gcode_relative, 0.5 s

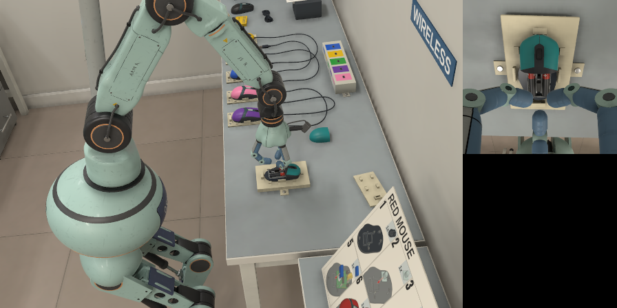R 379 14 65, -1 0 -100, -52 -86 0, 19, tips 0 -18 133, 15 9 132, -15 9 132. Camera 288 -1112 1083, -2 76 -65, 99 -7 -11

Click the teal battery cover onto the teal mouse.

G91 G1 X0.1 Y0.1 Z7.4 A0.1 B-0.3 C0.0 S20.6
M100 (thumb) 0.0 -1.5 1.0
M100 (index) 0.9 0.5 1.0
M100 (middle) -1.7 1.0 1.5
